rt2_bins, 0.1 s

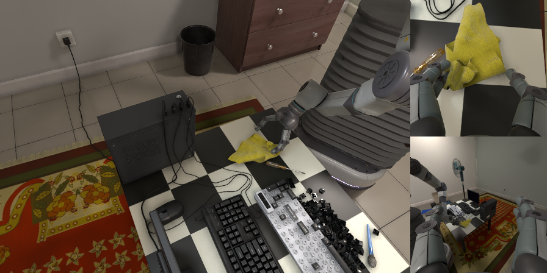R 650 -38 649, -28 96 -7, 96 29 3, 126, tips 0 -75 146, 12 74 147, -12 74 147. L 265 421 33, 29 49 -82, 87 -50 0, 100, tips 0 59 145, 12 -58 147, -12 -57 147. Camera 170 1085 839, 29 -53 -80, -84 -54 5

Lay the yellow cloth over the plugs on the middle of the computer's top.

0 128 128 128 128 128 128 0 128 128 128 128 128 128 128 128 128 129 128 138 128 128 128 52 128 128 128 128 128 128 128 128 128
